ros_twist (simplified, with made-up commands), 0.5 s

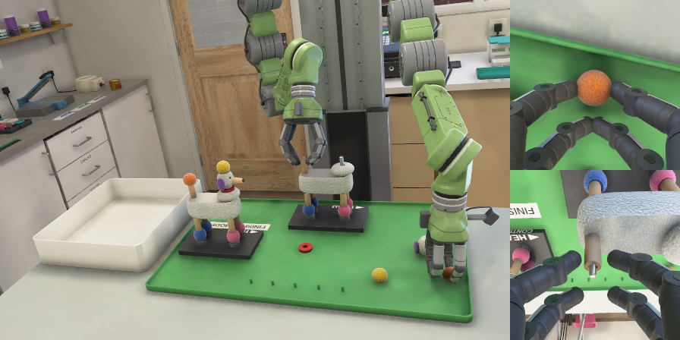R 444 -27 184, 43 0 -90, 1 100 0, 21, tips 19 -19 147, 18 19 147, -18 19 146, -18 -19 147. L 651 287 29, 0 -7 -100, 98 18 -1, 24, tips 18 19 146, 18 -21 146, -18 -7 146, -18 4 146. Base. Camera 1502 264 647, -85 -34 -40, -31 94 -15

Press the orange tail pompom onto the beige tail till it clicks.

right_twist: {linear: {x: -0.069, y: -0.067, z: 0.074}, angular: {x: 0.00, y: 0.16, z: 0.00}}
right_gripper: {position: 0.021}
right_thumb: {thumb_x: 0.000, thumb_y: 0.000, thumb_z: 0.000}
right_index: {index_x: 0.000, index_y: 0.000, index_z: 0.000}
right_middle: {middle_x: 0.000, middle_y: 0.000, middle_z: 0.000}
right_ring: {ring_x: 0.000, ring_y: 0.000, ring_z: 0.000}
left_twist: {linear: {x: -0.018, y: -0.030, z: 0.124}, angular: {x: 0.00, y: -0.02, z: 0.25}}
left_gripper: {position: 0.009}
left_thumb: {thumb_x: 0.000, thumb_y: 0.000, thumb_z: 0.000}
left_index: {index_x: 0.000, index_y: 0.000, index_z: 0.000}
left_middle: {middle_x: 0.000, middle_y: 0.000, middle_z: 0.000}
left_ring: {ring_x: 0.000, ring_y: 0.000, ring_z: 0.000}
cmd_vel: {linear: {x: 0.000, y: 0.000}, angular: {z: 0.000}}
